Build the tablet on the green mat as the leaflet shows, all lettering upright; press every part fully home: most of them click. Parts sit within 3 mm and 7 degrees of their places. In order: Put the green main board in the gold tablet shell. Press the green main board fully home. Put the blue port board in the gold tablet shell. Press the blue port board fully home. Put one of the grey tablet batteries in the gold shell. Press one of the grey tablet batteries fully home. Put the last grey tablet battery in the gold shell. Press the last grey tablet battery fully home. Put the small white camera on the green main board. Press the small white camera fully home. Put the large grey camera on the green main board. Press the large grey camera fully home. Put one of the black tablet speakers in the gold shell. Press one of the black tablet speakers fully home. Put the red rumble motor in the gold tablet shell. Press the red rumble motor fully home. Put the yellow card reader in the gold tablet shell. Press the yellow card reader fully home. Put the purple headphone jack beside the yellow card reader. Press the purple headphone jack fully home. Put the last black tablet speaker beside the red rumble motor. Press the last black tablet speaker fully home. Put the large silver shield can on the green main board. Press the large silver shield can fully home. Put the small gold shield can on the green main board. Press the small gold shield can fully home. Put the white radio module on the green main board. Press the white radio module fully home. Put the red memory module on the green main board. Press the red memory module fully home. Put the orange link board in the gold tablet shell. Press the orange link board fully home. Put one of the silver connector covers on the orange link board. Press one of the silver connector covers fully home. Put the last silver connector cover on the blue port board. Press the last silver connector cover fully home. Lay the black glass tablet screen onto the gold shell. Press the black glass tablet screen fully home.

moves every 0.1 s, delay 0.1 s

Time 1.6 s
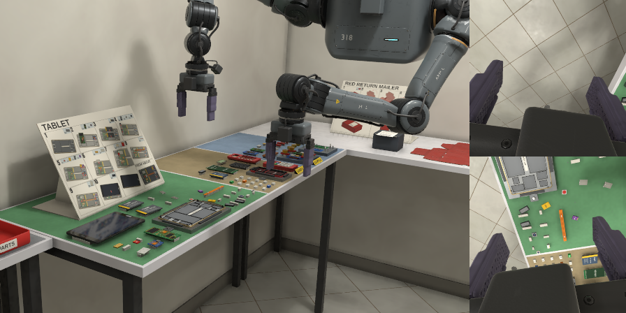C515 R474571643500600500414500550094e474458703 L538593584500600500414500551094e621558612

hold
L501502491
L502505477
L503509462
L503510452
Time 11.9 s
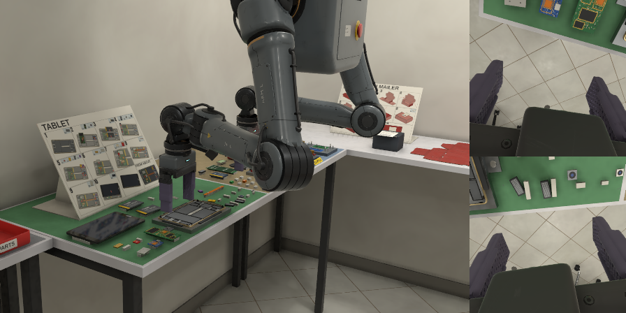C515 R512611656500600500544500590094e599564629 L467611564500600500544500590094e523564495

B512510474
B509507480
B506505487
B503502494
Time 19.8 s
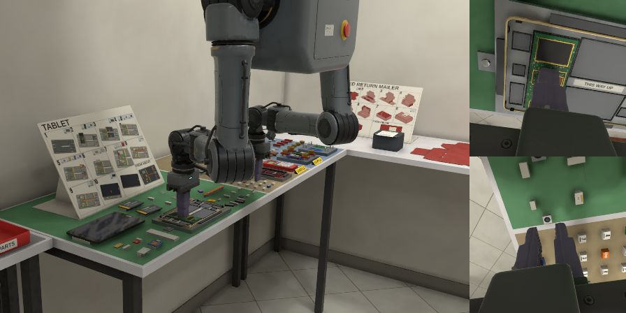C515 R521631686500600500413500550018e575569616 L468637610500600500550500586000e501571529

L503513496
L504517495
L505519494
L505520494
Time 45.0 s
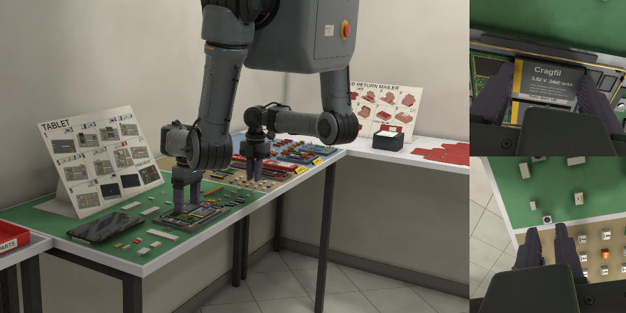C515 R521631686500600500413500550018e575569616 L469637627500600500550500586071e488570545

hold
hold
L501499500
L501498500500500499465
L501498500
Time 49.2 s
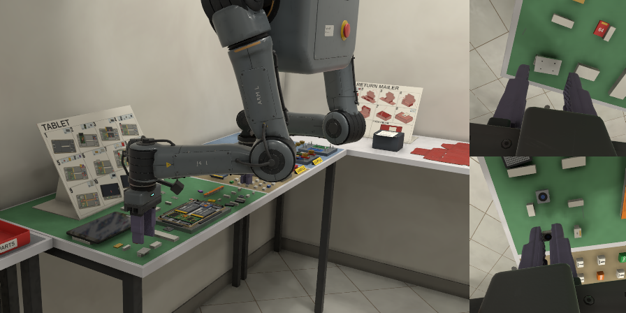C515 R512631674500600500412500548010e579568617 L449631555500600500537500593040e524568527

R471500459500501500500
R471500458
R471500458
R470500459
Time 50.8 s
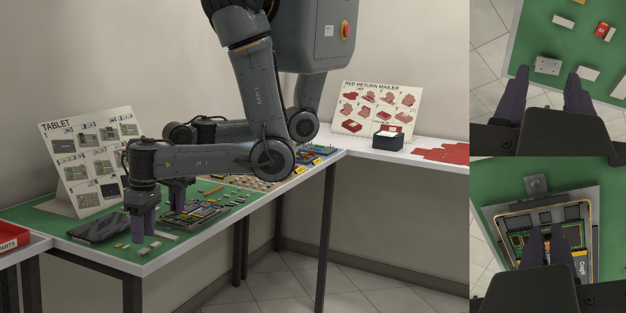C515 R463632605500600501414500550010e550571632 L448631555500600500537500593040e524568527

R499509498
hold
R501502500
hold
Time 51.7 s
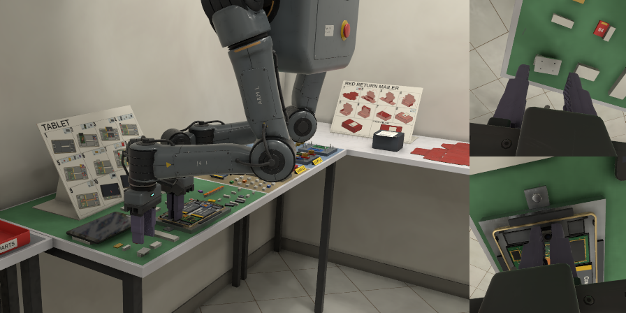C515 R463636604500600499414500551010e548570631 L449631555500600500537500593040e524568527

R500503501
hold
hold
hold
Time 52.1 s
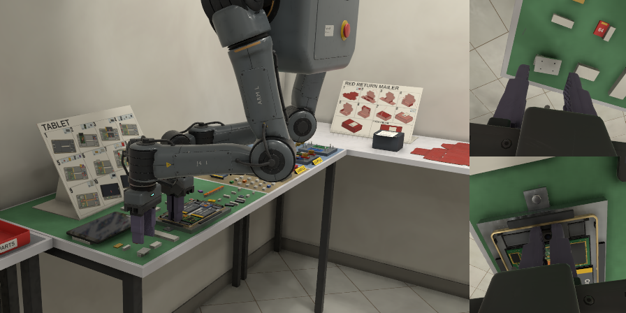C515 R463637604500600500414500551014e548570631 L449631555500600500537500593040e524568527

hold
hold
R500498500
R501496501500500500486
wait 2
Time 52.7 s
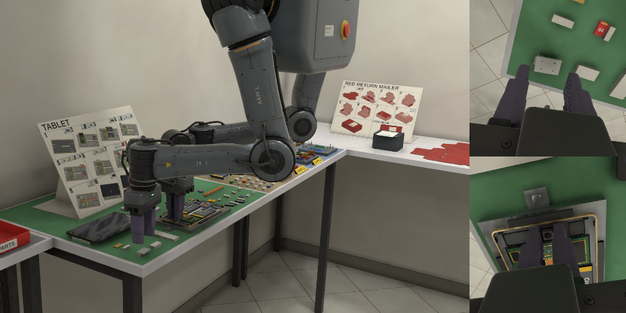C515 R463636604500600500414500551014e548570631 L448631555500600500537500593040e524568527

hold
hold
hold
hold
R500502500
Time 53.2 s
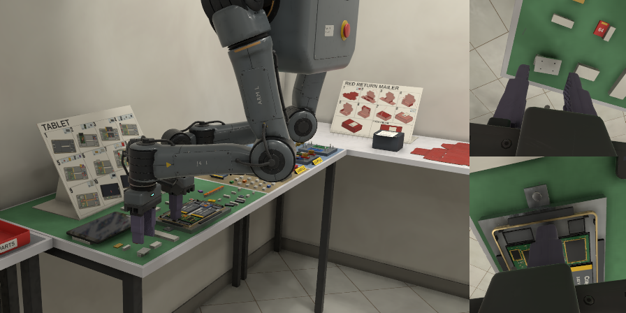C515 R463636604500600500414500551000e548570631 L449631555500600500537500593040e524568527

R501505500
hold
hold
R504492505500503500522
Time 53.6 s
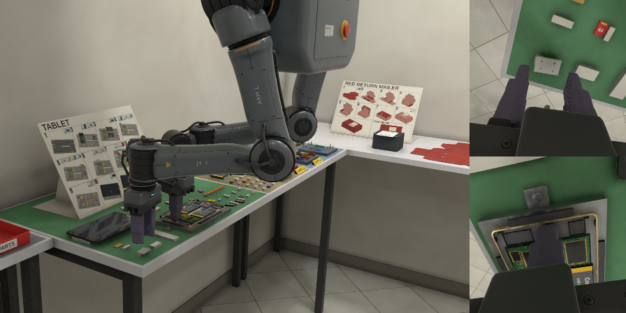C515 R463637604500600500414500551000e548570632 L448631555500600500537500593040e524568527

R508483511500508500500
R517486525500517500500
R526495538500526500500
R532499544500530500500
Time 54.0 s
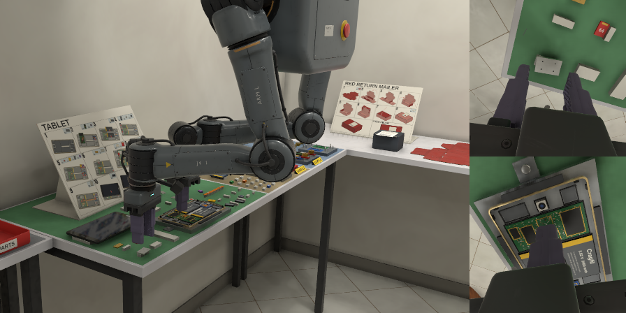C515 R468632612500600499425500567000e554571632 L448631555500600500537500593040e524568527

R532500544500530500500
R531500544500530500500
R531500544501530499500
R531500544501530499500
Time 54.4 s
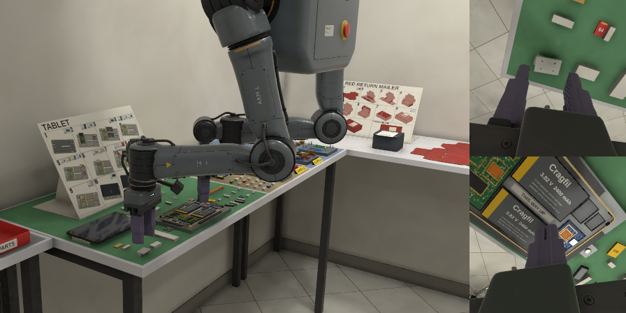C515 R484631634500600499469501595015e575571635 L449631555500600500537500593040e524568527

R531499544500530500500
R531499543500530500500
R530500543500530499500
R530500544500530499500
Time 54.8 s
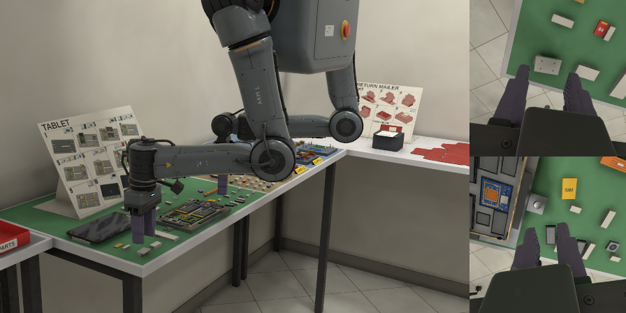C515 R498631654500600499515501599022e585569629 L449631555500600500537500593040e524568527

R529499542501529500500
R524500534501523500500
R516500524501516500500
R508500512500509500500
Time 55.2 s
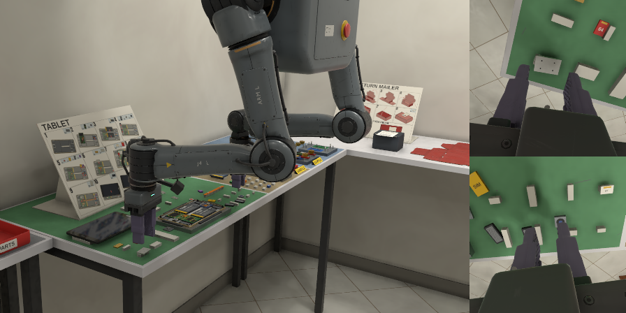C515 R508631668499600499546501589022e586568623 L449631555500600500537500593040e524568527

R503500504
hold
hold
R499512500501499499500
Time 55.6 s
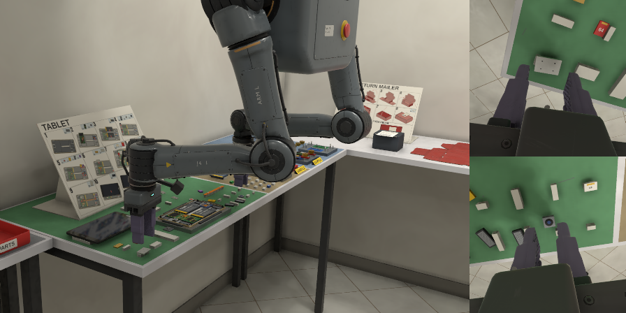C515 R510631670499600499551501586022e586568621 L449631555500600500537500593040e524568527

R499523501
R499523501
R498517500
R499509500
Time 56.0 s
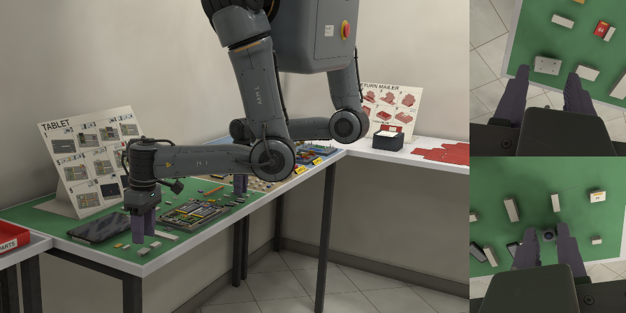C515 R509640670500600500550500587022e583568622 L449631555500600500537500593040e524568527

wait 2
R500500500500500500490
hold
R500500500
hold
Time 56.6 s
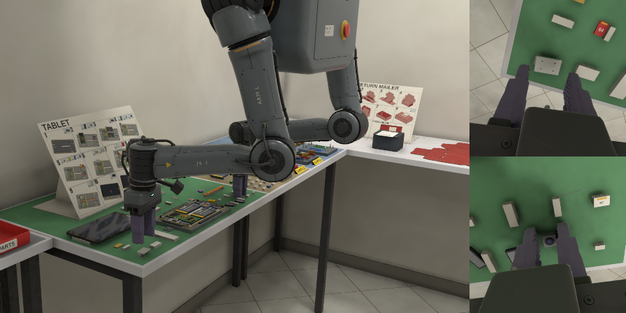C515 R509641670500600500550500587022e583568622 L449631555500600500537500593040e524568527

hold
hold
R500499500
R500491500
R499483498
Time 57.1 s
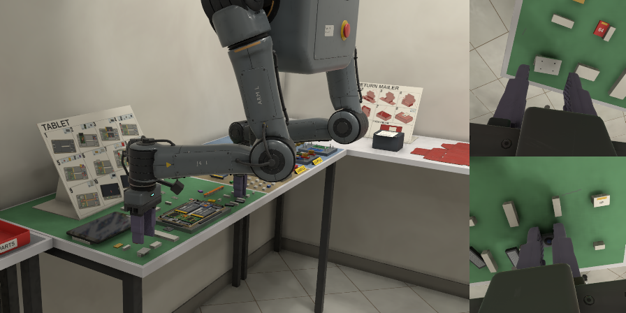C515 R509640670500600500550500587014e584568622 L448631555500600500537500593040e524568527

R490479490
R480480479
R472488469
R468496463
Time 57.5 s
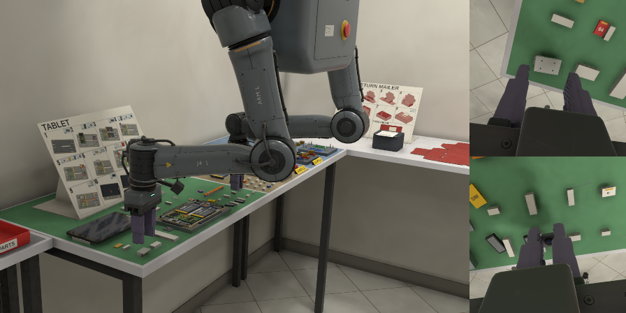C515 R503632664500600500550500587014e585569629 L449631555500600500537500593040e524568527

R467499462
R466499462
R465500462
R465500461
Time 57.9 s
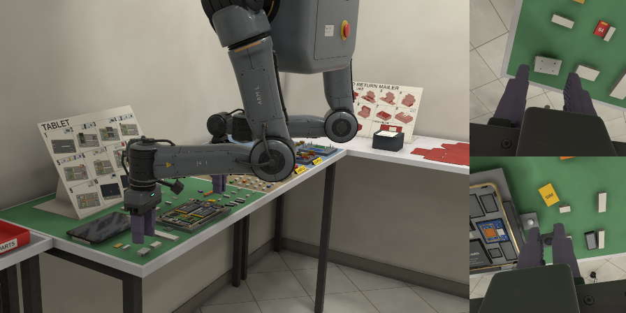C515 R490631649500600500550499587014e579570635 L449631555500600500537500593040e524568527

R466499461
R466499461
R466500462
R466499461
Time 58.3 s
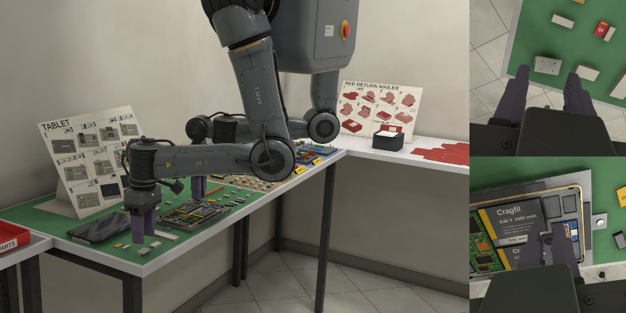C515 R475631632500600500550499587014e564572637 L449631555500600500537500593040e524568527

R466499461
R467500463500501500500
R473501470
R481502478
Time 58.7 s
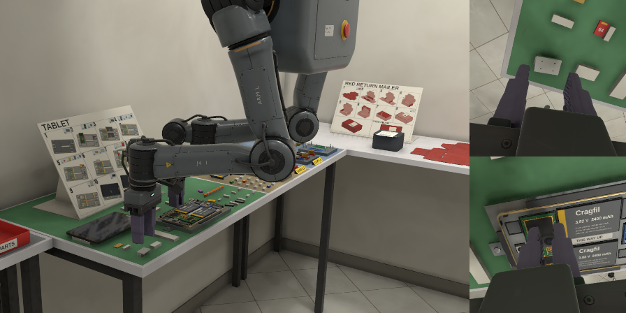C515 R460631615501600501551499586014e547570632 L449631555500600500537500593040e524568527

R490506488
R496508496
R500506500
hold
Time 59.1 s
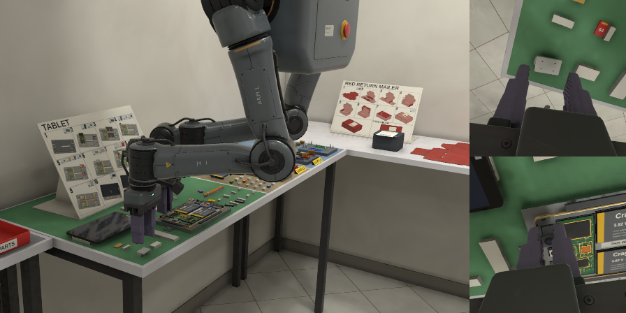C515 R454633609501600501551499586014e541568628 L448631555500600500537500593040e524568527

hold
hold
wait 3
R500503500
R500506500
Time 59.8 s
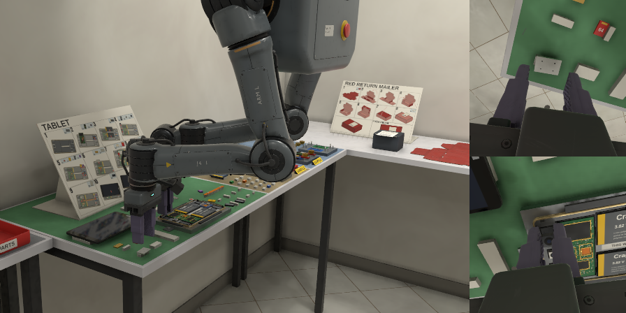C515 R455634609500600500551499586014e541568628 L449631555500600500537500593040e524568527

R500506500
R500504500499500500504
hold
R500501499
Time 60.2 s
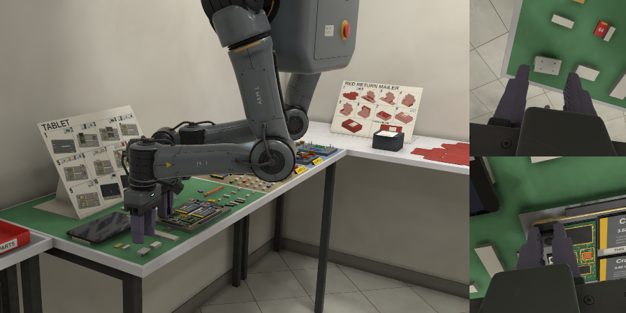C515 R455636609501600500551500586014e541568627 L449631555500600500537500593040e524568527

hold
hold
R500500500
hold
R502499499
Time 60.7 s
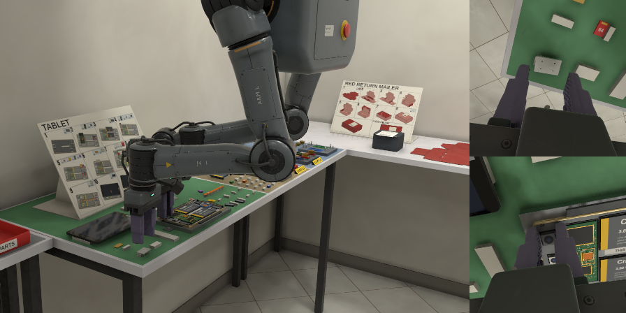C515 R455636609500600499551500586018e541568627 L449631555500600500537500593040e524568527

R503499498500499500482
hold
R501500499
hold
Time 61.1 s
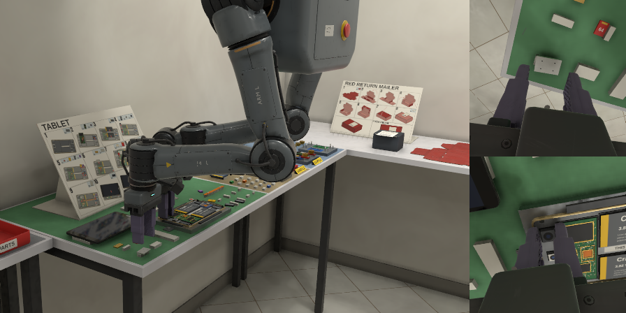C515 R455636608500600499550500587010e542568627 L449631555500600500537500593040e524568527

hold
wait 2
R501503501
R501505501
R501503500
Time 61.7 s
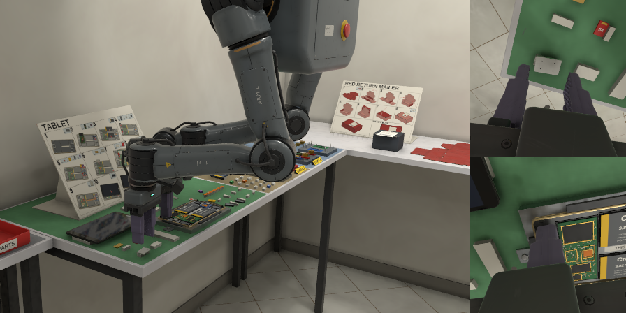C515 R456637608500600499550500586000e542568627 L448631555500600500537500593040e524568527

hold
hold
R503493502500499500537
R507484506500495500500
R517486516500484500500
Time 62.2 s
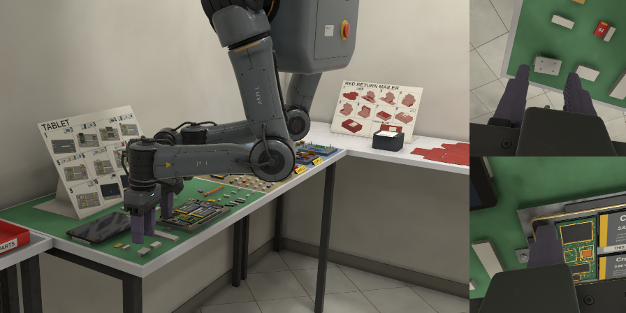C515 R456636608500600499550500587000e543569627 L448631555500600500537500593040e524568527

R529494527500473500500
R536499532500467500500
R537500533500466500500
R535500532500467500500
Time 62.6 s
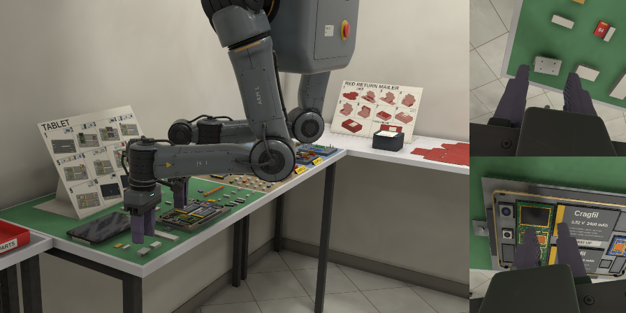C515 R467632619500600500516500599029e556571634 L449631555500600500537500593040e524568527

R535500532500467500500
R536499533500467500500
R537500533500467499500
R536500532501467500500
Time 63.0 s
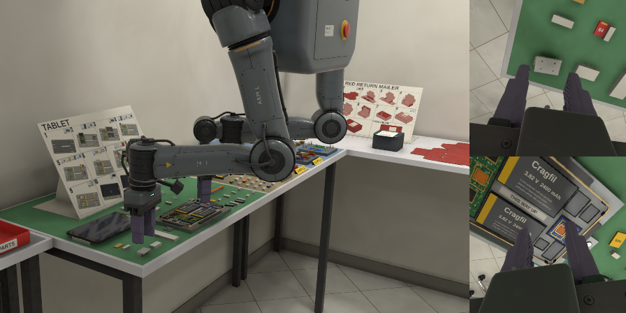C515 R485631635500600499460501591037e577571633 L449631555500600500537500593040e524568527

R535500532501467500500
R536499532500467499500
R534499530500468500500
R527500524500475500500
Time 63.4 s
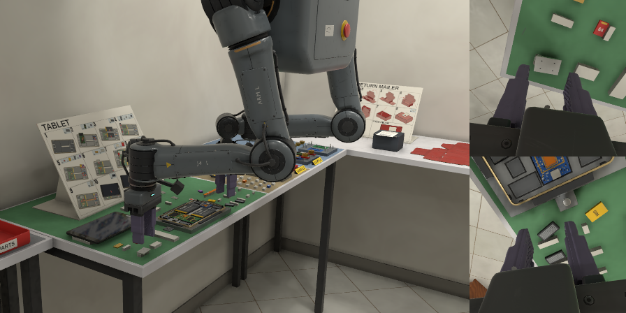C515 R499631647500600500424500565037e586568628 L449631555500600500537500593040e524568527

R519500517500483499500
R509500509500491500500
R502500503500497500500
R500500500
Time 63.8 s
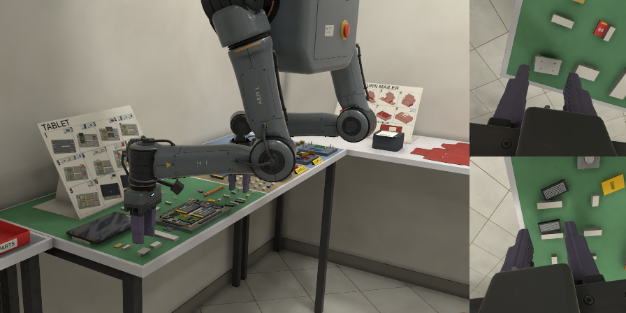C515 R508631655500600500409500541037e589567621 L448631555500600500537500593040e524568527

hold
R500501500
R500508500
R499515500501500500500
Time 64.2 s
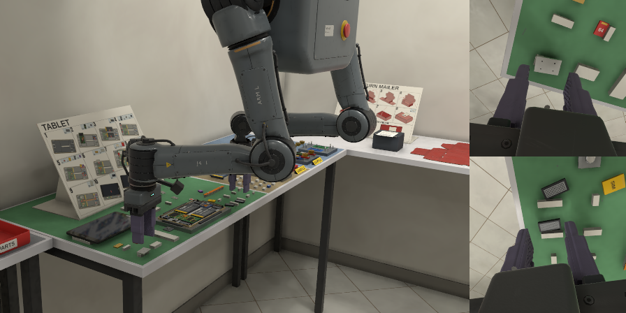C515 R508631655500600500409500541037e589567622 L449631555500600500537500593040e524568527

R499517500
R500516501
R499513500
R499510500
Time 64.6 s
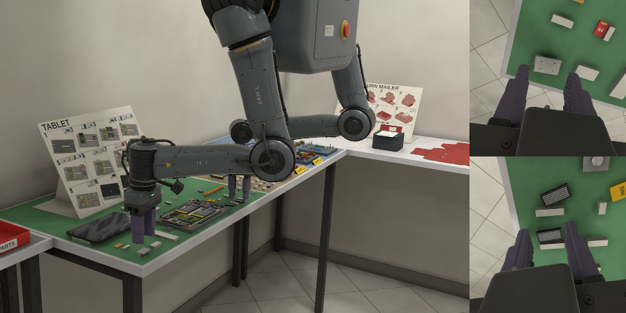C515 R508639655501600501409500541037e591567630 L449631555500600500537500593040e524568527

R500506500
hold
hold
R500499500500500500490
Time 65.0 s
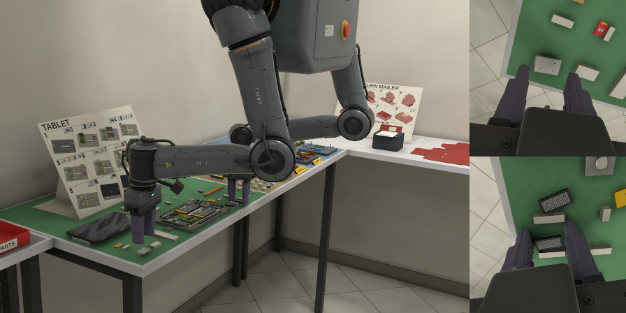C515 R508641655500600501409500541037e591567631 L449631555500600500537500593040e524568527

hold
hold
hold
hold
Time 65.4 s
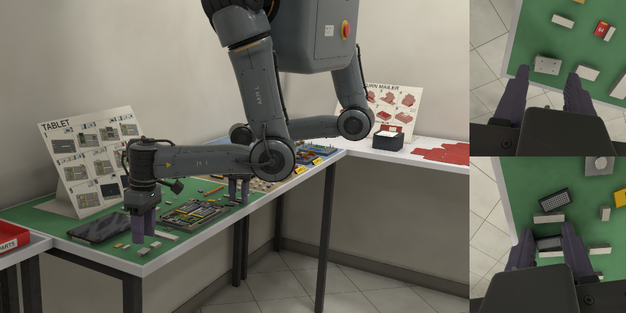C515 R508641655500600501409500541029e591567631 L449631555500600500537500593040e524568527

hold
R500499500
R500492500
R499484498
R492479488
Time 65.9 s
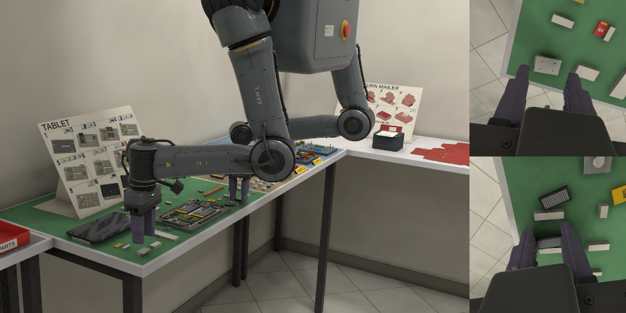C515 R508637655500600501409500541029e591567628 L449631555500600500537500593040e524568527

R484480477500501500500
R476487467500502500500
R473495461500502500500
R472500459500503500500
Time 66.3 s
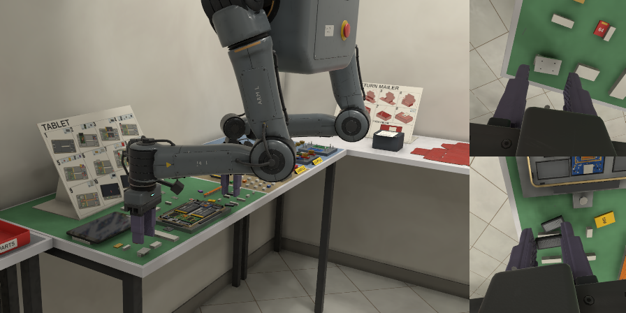C515 R498631641500600501410500543029e586568631 L449631555500600500537500593040e524568527

R471500458
R471500458499502500500
R472500458499503500500
R472499457500503500500
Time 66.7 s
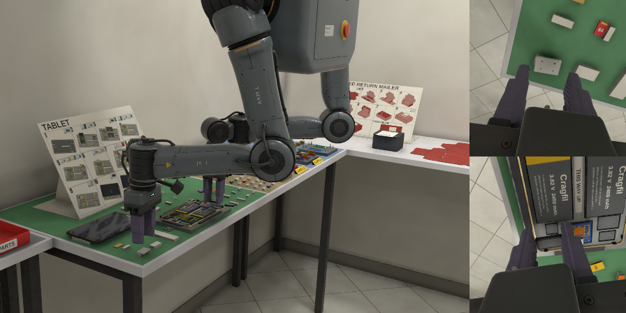C515 R487631625501600501411500546029e577571635 L448631555500600500537500593040e524568527

R471499458500502500500
R471499458499502500500
R472499459499502501500
R478501467500502501500
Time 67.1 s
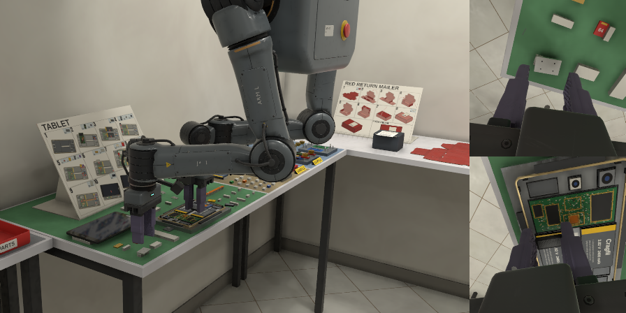C515 R474631607501600500413500549029e562572634 L448631555500600500537500593040e524568527

R484503477
R492506488
R497508496
R500506499
